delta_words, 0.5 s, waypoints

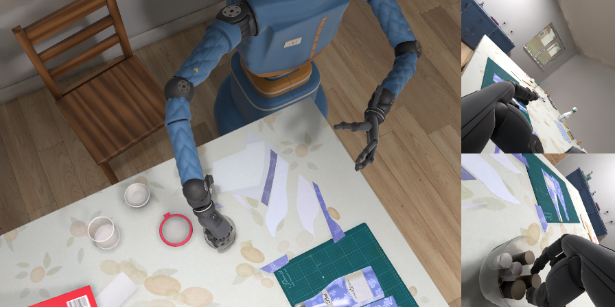R -77 1590 451, -24 94 -24, 84 8 -54, 9, tips 17 28 123, 25 63 125, 6 44 70, -13 40 62. L 334 1437 697, -91 0 -41, -41 0 91, 96, tips 17 21 117, 30 -111 121, 6 -116 119, -19 -116 116. Camera 1640, -2 91 42, 100 2 0

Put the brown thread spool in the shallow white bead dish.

R left 4 up 60 away 5 tipaway 0 close 9t501505499i500494499m500500496r500501497 L right 0t500501499i501496497m500500500r500500500
